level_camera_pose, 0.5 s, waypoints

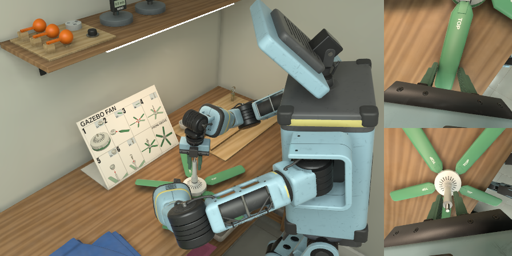R 14 964 1144, 0 100 1, 99 0 -14, 26. L -65 1071 969, 0 94 34, 91 14 -38, 48. Base. Camera 1098, 0 57 82, 100 0 0
R504741536500600501599500486026 L484768492500594534591514462048 B500500500

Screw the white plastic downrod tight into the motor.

R503741536500600501599500516027
